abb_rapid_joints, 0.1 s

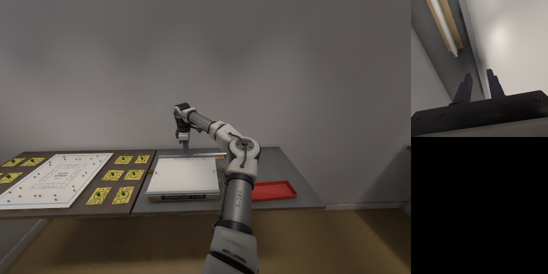R joints 23 100 -91 67 -80 93 -48, 862 116 124, 0 0 -100, -100 -4 0, 31. Torso joints 627. Base. Camera 259 1 590, 84 1 -54, 1 -100 0
MoveAbsJ [23.3,100.1,-90.8,67.0,-80.3,93.1,-48.4], vmax, fine, tool0;
g_MoveTo 30.6;
Set_torso [627.3];
Set_base [0.0,0.0,0.0];

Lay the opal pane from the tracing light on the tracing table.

MoveAbsJ [23.5,100.0,-90.8,67.3,-80.4,92.9,-48.6], vmax, fine, tool0;
Set_base [-0.1,-0.1,0.0];
